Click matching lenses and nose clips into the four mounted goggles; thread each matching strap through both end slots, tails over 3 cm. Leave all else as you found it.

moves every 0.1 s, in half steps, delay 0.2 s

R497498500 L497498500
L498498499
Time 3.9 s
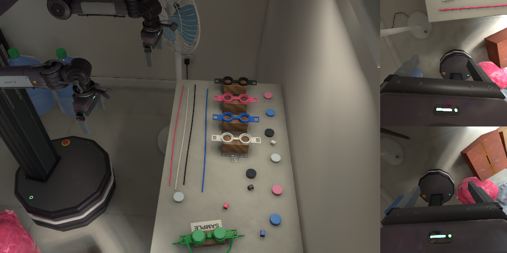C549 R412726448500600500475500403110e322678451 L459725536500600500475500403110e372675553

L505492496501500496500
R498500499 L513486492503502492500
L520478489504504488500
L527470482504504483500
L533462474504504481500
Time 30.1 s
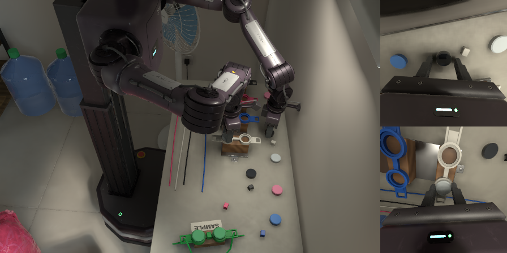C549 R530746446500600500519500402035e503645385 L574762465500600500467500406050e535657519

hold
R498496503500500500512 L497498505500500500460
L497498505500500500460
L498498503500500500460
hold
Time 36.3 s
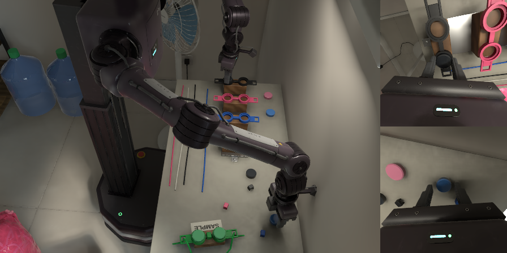C549 R566760374500600500519500402050e499654380 L536746525500600500467500406035e520644589

hold
R496506499
R496512499
R497514500
R497512500
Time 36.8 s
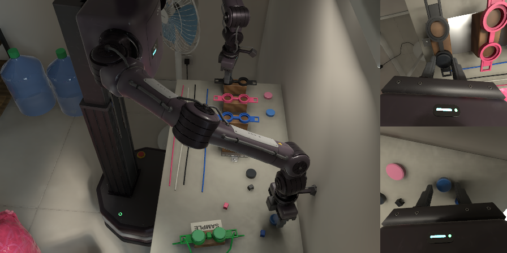C549 R565761373500600500519500402050e499654381 L536746525500600500467500406035e520644589

R497506500
hold
hold
R497500500500500500460 L499496502498500499512
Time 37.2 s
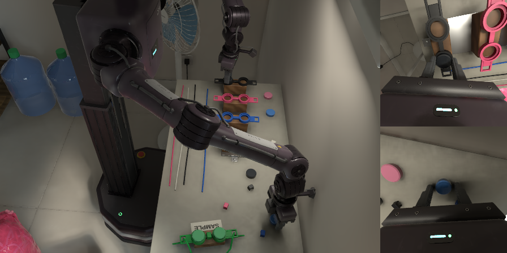C549 R565763373500600500519500402050e500656381 L536746525500600500467500406035e520644589

R497500500500500500460
R497498500500500500460
hold
R496498502500500500460 L497498500
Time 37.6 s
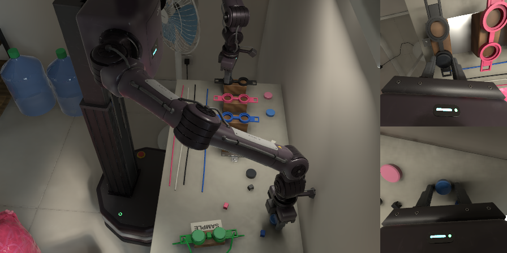C549 R566763373500600500519500402038e500656381 L536746525500600500467500406047e519644589

R496498502500500500490
R497498500500500500490
R497498500500500500490
hold
hold
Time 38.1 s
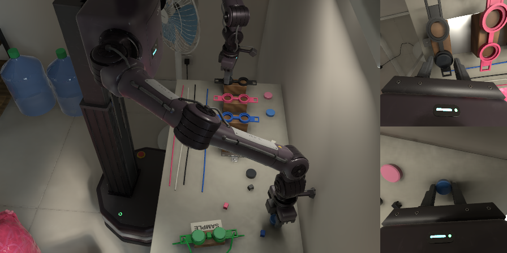C549 R565763373500600500519500402035e500656381 L536746525500600499467500406047e519644589

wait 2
R497474500 L506480499
R498446503 L520462497500500500503
R496422509 L547462492e514476480
R492412519 L572474488e527480462
R489414539 L586488485e532490454
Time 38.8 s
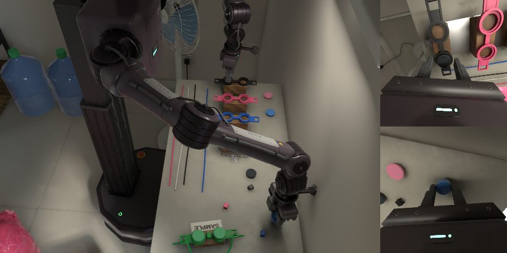C549 R565755374500600500519500402035e497649378 L540741524500600499467499406047e520641588

R487428560 L591498486e533498453
R483448579 L591504486e534502448
R481468592 L588512486e534508445
R479484595 L581528489501500498500e533516443
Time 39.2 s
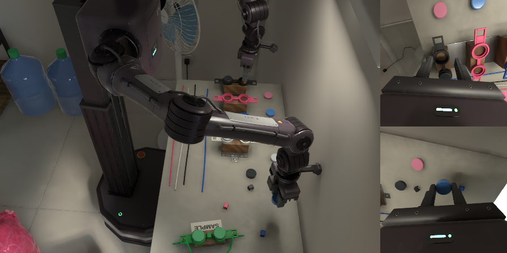C549 R563737387500600500519500402035e494640375 L562739520500600500467499406050e527639579

R480494598e517510514 L571544489e531526439
R480500601e521514519 L553562491e526536445
R481500599e526504528 L532574493e521546453
R481498599e531488536 L513566499e512538469
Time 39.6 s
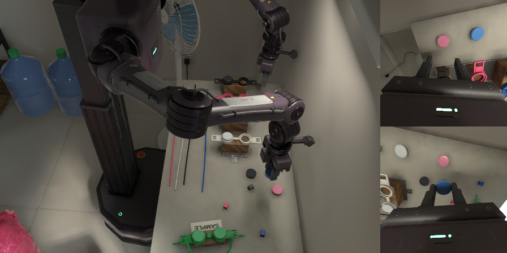C549 R560735405500600499519499402035e496641378 L577746518500600500467500406050e533645566

R478498600e531490539 L502546501
R478498600e533498543 L498524503
R480498598e534504546
R481500597e533508548
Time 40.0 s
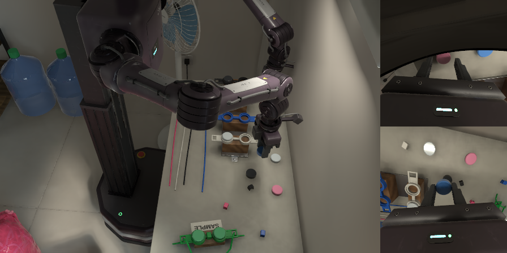C549 R555735430500600500519500402035e503639386 L580760517500600500467500406050e535650562

R481500597e534512556
R481500597e531508556
R481504597e531510566
R481512592e529516567
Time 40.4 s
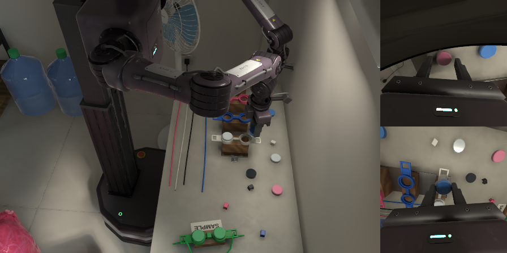C549 R551735452500600500519500402035e510640397 L580760517500600500467500406050e535650562

R482522585501500498500e524522563
R487532557
R492536529
R496522509
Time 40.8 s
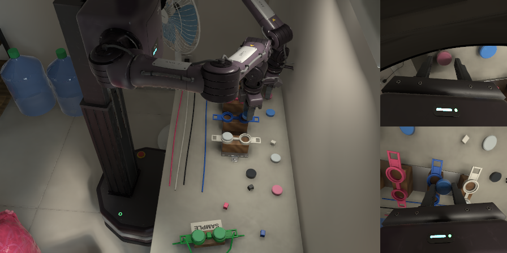C549 R548740470500600499519499402035e515644410 L580760518500600500467500406050e535651562

R498506499
hold
hold
hold
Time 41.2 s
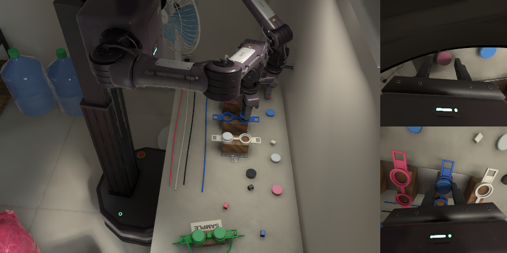C549 R548743471500600500519500402035e515646411 L580760517500600500467500406050e535651562

hold
L497498498
R498498496
hold
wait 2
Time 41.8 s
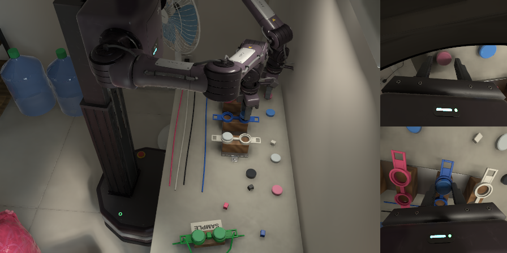C549 R548743471500600500519500402035e515646411 L580760517500600500467500406050e535651562

R497500500
R497502500
R497508498
R497510498
R497512498
R498514499
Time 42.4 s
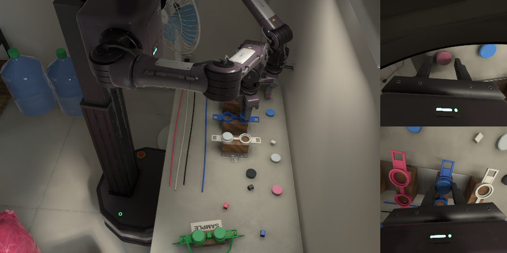C549 R548745471500600500519500402035e515647411 L580760517500600500467500406050e535651562

R498516499
R497522498
R498522499
hold
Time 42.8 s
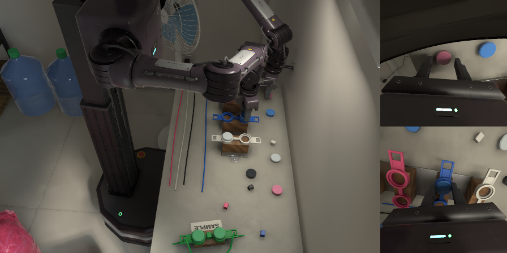C549 R548746471501600500519500402035e515648412 L580759517500600500467500406050e535651562

hold
R498514499
R498506499 L500498500
R497500500
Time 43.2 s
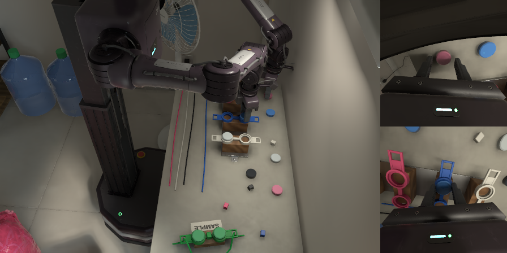C549 R548746471500600500519500402035e515648412 L580760517500600500467500406050e535651562

R497496500
R497494500
R497494500500500500500
hold
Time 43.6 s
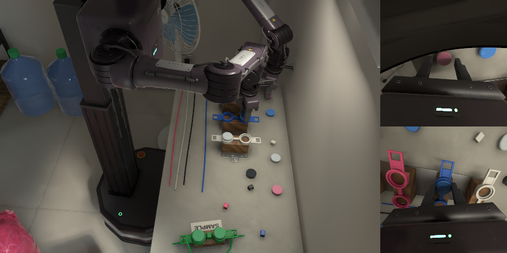C549 R548746471500600500519500402035e515648411 L580760517500600500467500406050e535651562

hold
L496506499
L496512499
L496514499
L498512499
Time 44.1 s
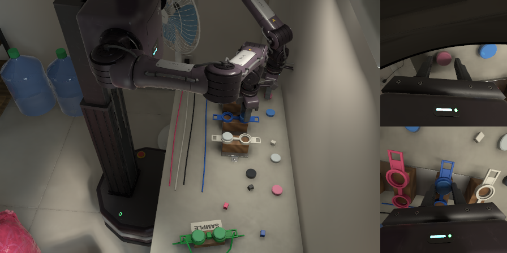C549 R548746471500600500519500402035e515648411 L580761517500600500467500406050e535651562

L498506499
R497500498
hold
R498500496500500500512 L497498498500500500460
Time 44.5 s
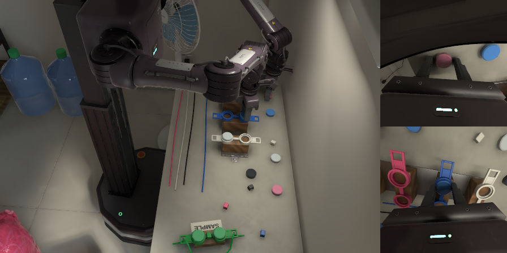C549 R548745472500600500519500402035e515648412 L580763517500600500467500406050e535652562

L497498498500500500460
L497498500500500500460
L497498500500500500460
L497498500500500500490
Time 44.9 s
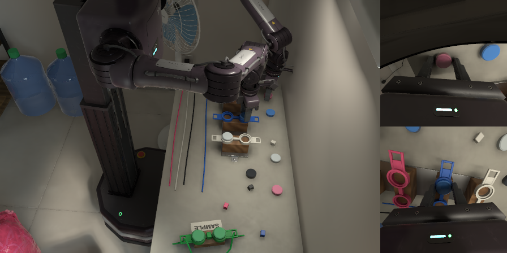C549 R548745471500600500519500402047e515648411 L580763517500600500467500406035e535653562

L497498498500500500490
L497498498500500500490
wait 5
R501478491 L498472499
R510460483500500500503 L497444498
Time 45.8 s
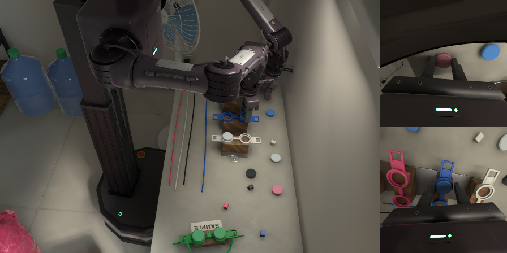C549 R548745471500600500519500402047e515648411 L580763517500600500467500406035e535653562

R526462460e494474481 L489420492
R542476437e492476477 L476408488
R551488424 L461414472
R554496420 L443432460e496466502
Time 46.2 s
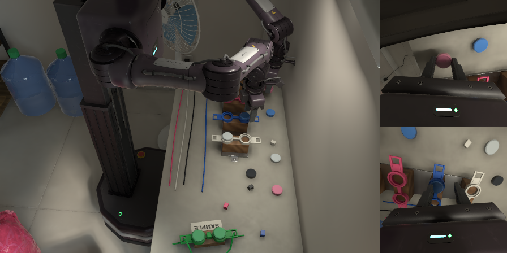C549 R554738463500600500519500402047e514642407 L578747516500600499467500406035e533644566

R554502420 L429456452
R551512424 L419482445
R547528430 L414502444
R544544438 L422514447
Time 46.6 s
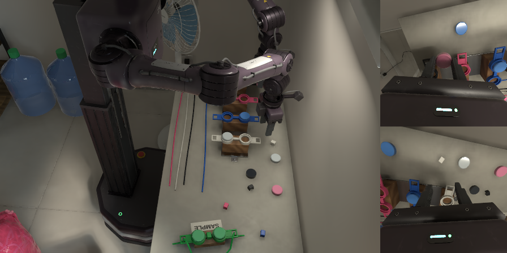C549 R567739446500600500519500402050e512642403 L563737506500600500467500406035e532639567

R531564453 L443528462500500500500
R519574469 L468534480e509516477
R508564486 L484522491
R502546497
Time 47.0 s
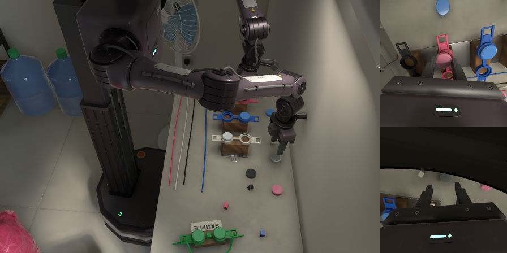C549 R575755434499600500519500402050e514651406 L550743497500600500467500406035e534643563

R497524500
hold
hold
hold
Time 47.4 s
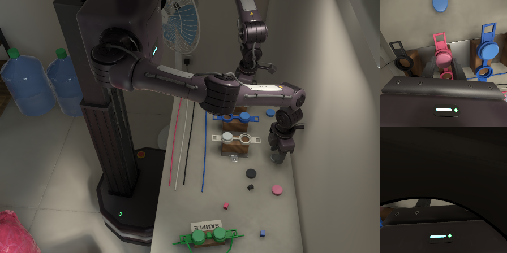C549 R575759434500600500519500402050e514655408 L550743497500600500467500406035e534643562

L500500500
L500504500
L497508500
L497510500
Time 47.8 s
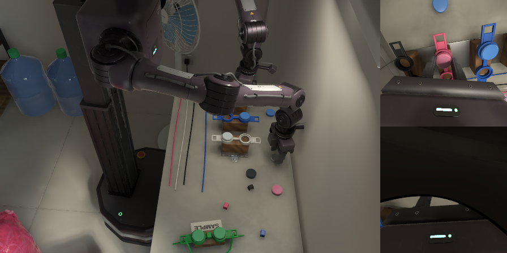C549 R575759434500600500519500402050e514655408 L550744497500600500467500406035e534643562

L498512499
L498514499
L497516500
L497522500
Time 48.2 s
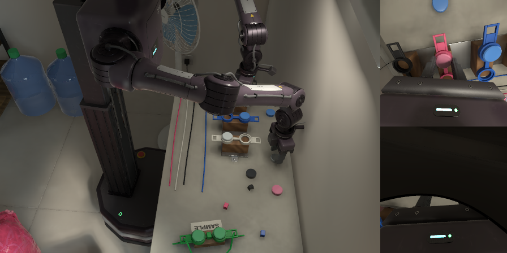C549 R575759434500600500519500402050e514655408 L550746497500600500467500406035e535644562

R500502500 L497524500
R500502500
hold
hold
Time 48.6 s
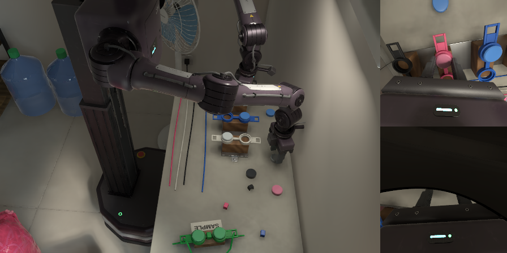C549 R575759434500600500519500402050e514655408 L550746497501600500467500406035e535645562

L498514499
L498506499
L498502499
L498496499
hold
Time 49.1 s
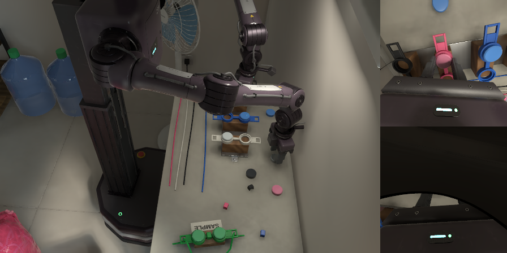C549 R575760434500600500519500402050e514655408 L550746497500600500467500406035e535645562

hold
R496504499
R496512499
R495514497
